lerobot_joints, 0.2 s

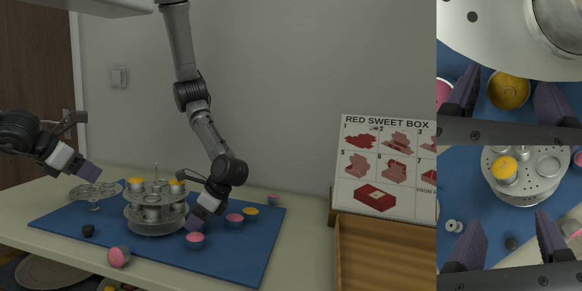R joints -38 30 -49 114 24 -23 134, 23 -15 191, 18 76 -63, 97 -23 0, 58. L joints -5 19 -34 78 38 -84 45, 203 179 43, -46 -19 -87, -38 93 0, 64. Torso joints 705. Base. Camera 676 -398 426, -56 80 -23, 81 58 4
{"right_j1.pos": -38.3, "right_j2.pos": 29.8, "right_j3.pos": -48.7, "right_j4.pos": 114.0, "right_j5.pos": 24.1, "right_j6.pos": -23.0, "right_j7.pos": 133.7, "right_grip.pos": 62, "left_j1.pos": -4.8, "left_j2.pos": 19.3, "left_j3.pos": -33.5, "left_j4.pos": 78.2, "left_j5.pos": 37.9, "left_j6.pos": -84.2, "left_j7.pos": 45.1, "left_grip.pos": 68, "t1.pos": 704.7, "forward.pos": 0.0, "left.pos": 0.0, "turn_left.pos": 0.0}

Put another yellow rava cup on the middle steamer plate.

{"right_j1.pos": -38.3, "right_j2.pos": 29.8, "right_j3.pos": -48.7, "right_j4.pos": 114.0, "right_j5.pos": 24.1, "right_j6.pos": -23.0, "right_j7.pos": 133.7, "right_grip.pos": 62, "left_j1.pos": -4.7, "left_j2.pos": 19.3, "left_j3.pos": -33.5, "left_j4.pos": 78.1, "left_j5.pos": 38.0, "left_j6.pos": -84.2, "left_j7.pos": 45.0, "left_grip.pos": 50, "t1.pos": 704.6, "forward.pos": -0.1, "left.pos": 0.0, "turn_left.pos": 0.0}
